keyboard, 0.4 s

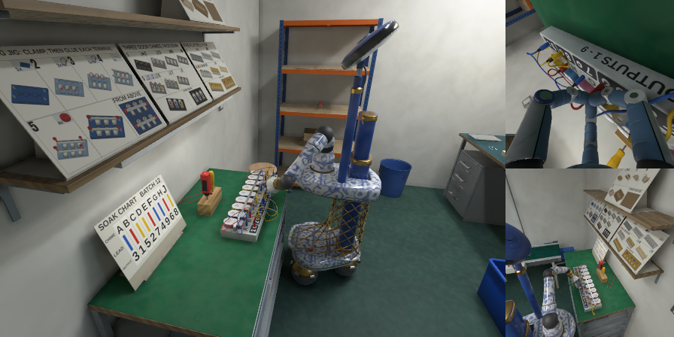R 82 761 1337, -32 54 78, -74 38 -56, 1, tips 0 -8 133, 6 3 130, -7 7 134. Base. Camera 837, 0 43 90, 100 0 0

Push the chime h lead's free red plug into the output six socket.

> d3 f2 s3 k6 l3 x1 thumb 0 1 -1 index -1 -1 -1 middle 1 0 -1
